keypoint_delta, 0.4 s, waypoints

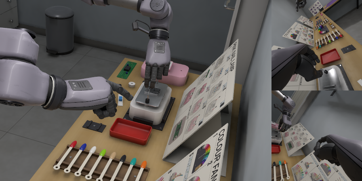R -17 467 634, 44 88 21, 79 -48 38, 0, tips 32 78 95, 26 110 122, 5 41 64, -11 37 59, -27 36 54. L 103 605 1031, 0 100 0, 4 0 100, 24, tips 15 -27 124, 22 -66 125, 5 -66 125, -11 -40 66, -27 -38 60. Base. Camera 759, 5 53 85, 100 -10 0

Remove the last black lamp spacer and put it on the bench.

R500500500500500500500500500t500501500i500500500m500500500r500500500l500500500 L500568500501501504500501495t500500500i500500500m500500500r500500500l500500500 B500500500
